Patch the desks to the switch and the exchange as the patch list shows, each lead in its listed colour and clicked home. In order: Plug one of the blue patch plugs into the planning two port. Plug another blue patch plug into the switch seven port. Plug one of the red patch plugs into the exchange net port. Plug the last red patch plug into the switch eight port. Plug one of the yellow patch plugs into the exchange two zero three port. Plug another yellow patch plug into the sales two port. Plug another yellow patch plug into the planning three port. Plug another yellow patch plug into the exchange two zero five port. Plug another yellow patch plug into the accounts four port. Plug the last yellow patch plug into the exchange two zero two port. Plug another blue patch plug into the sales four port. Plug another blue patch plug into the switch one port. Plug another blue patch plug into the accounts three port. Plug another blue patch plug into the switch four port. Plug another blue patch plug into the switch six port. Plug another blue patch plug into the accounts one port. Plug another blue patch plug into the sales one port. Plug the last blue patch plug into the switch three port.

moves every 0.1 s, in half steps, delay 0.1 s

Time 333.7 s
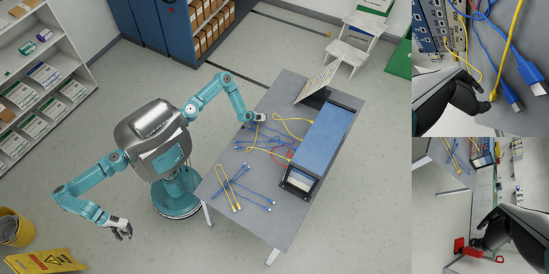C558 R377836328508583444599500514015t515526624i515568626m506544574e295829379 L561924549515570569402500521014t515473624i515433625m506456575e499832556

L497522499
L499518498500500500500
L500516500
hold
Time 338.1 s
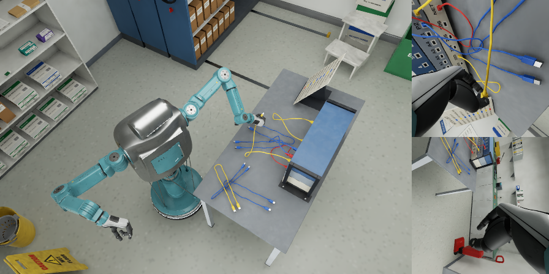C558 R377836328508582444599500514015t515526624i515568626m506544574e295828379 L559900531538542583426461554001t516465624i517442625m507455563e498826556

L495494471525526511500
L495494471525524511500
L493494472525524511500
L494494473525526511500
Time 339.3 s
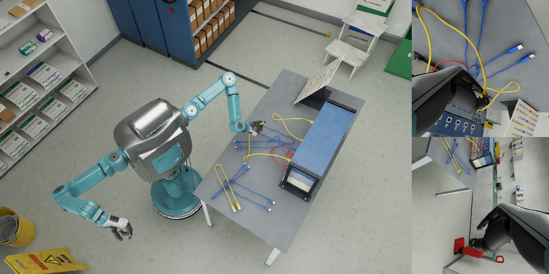C558 R377836328508583444599500514015t515526624i515568626m506544574e295828379 L556894512575511565470417548001t516465624i517442625m507455563e505829550

L496494472526526508500
L494496473526524508500
L496500472527524507500
L497500471527526507500
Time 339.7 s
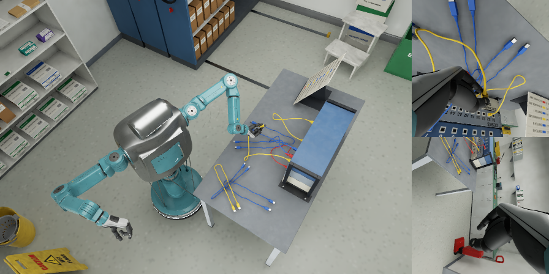C558 R377836328508583444599500514015t515526624i515568626m506544574e295828379 L556893506586505551484408536001t516465624i517442625m507455563e508831547

L498502469527526507500
L501502465526526506500
L504504459526524506500
L508508449526524506500
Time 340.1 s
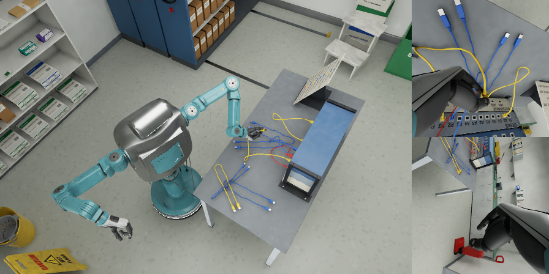C558 R377836328508583444599500514015t515526624i515568626m506544574e295828379 L556893498594501534494402519001t516465624i517442625m507455563e510834543

L513518437525524507500
L515530429522522506500
L513548437515516503500
L509562451507508500500t501487496i502513495e521542444
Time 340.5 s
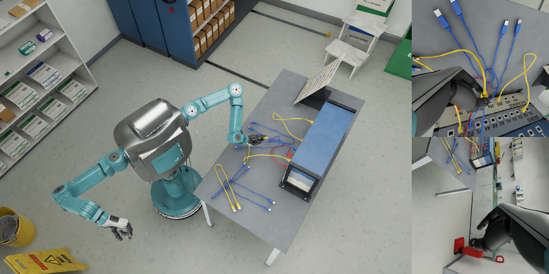C558 R377836328508583444599500514015t515526624i515568626m506544574e295828379 L559898484598500519500400502001t516465624i517442625m507455563e516843533

L510564465t501484494i502516493
L514558476t502481493i503518492
L519550485t502478492i503521491
L526536490t503476490i504523490
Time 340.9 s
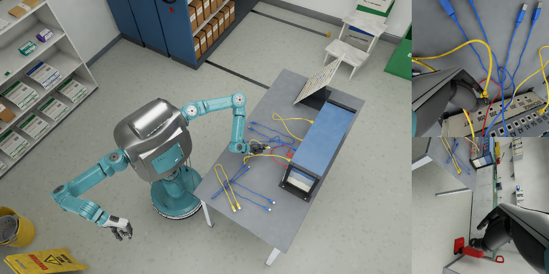C558 R377836328508583444599500514015t515526624i515568626m506544574e295828379 L561911477599499517499400500001t516464624i517442625m507455563e518850525

L532524491t504475489i502524488
L537518492t505482493i499519492m500500499
L540512493t505490497i501511496
L542510492t504490497i501510497
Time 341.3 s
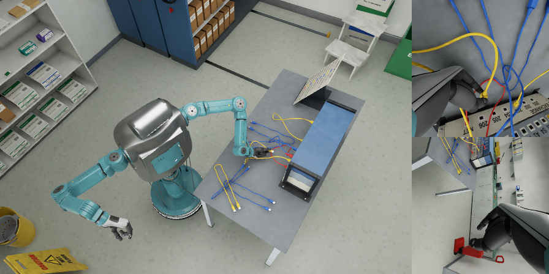C558 R377836328508583444599500514015t515526624i515568626m506544574e295828379 L569916475599500517499400500000t514464624i516442625m507455563e518852522

L542506492i501510496
L543504494
L543504494
L543502494t500488496i502512496
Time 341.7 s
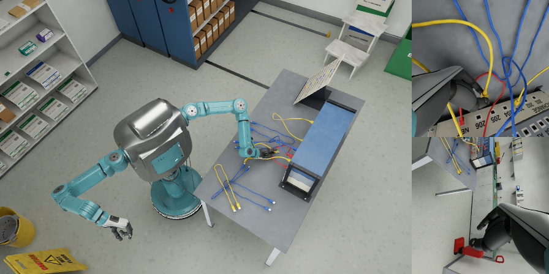C558 R377836328508583444599500514015t515526624i515568626m506544574e295828379 L578918474599500517500400500001t516464624i516442625m507455562e519853519

L543502494
L543502494
L542504492
L542504492
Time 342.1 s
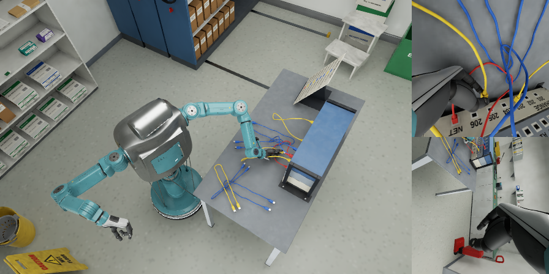C558 R377836328508582444599500514015t515526624i515568626m506544574e295828379 L587918472599500517500400500001t516464624i516441625m507455562e520854515

L540504493
L536504495
L532504500
L530504504
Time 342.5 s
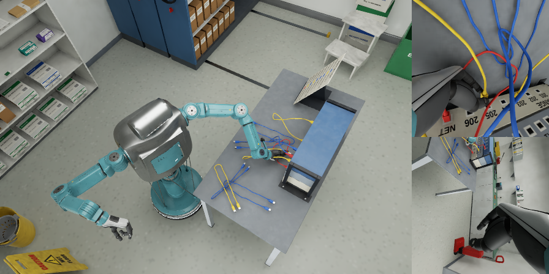C558 R377836328508583444599500514015t515526624i515568626m506544574e295828379 L595919471599500517500400500001t516464624i516441625m507455562e520856511

L525504507
L518504508
L510504506
hold
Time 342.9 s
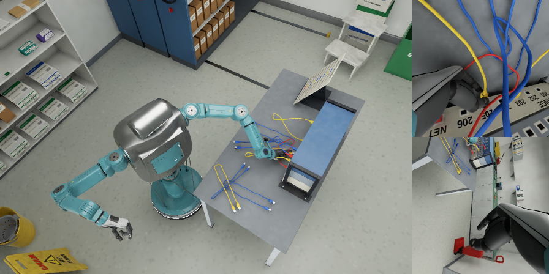C558 R377836328508583444599500514015t515526624i515568626m506544574e295828379 L600920473599500517500400500001t516464624i516441625m507455562e520857510

Lt501486495i502515495m500500501
L501500502t502483494i503517494
Lt502480493i504520492
Lt502477491i504523490
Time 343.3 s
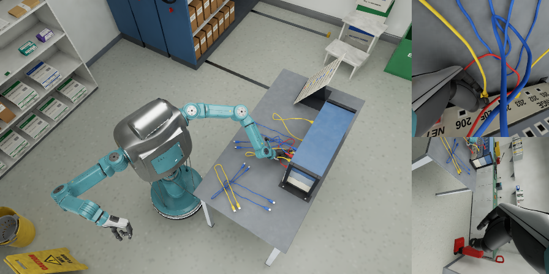C558 R377836328508583444599500514015t515526624i515568626m506544574e295828379 L600920473599500517500400500001t516464624i517442625m507455563e520857510

Lt503475489i503525488
Lt504474489i500527487
hold
hold
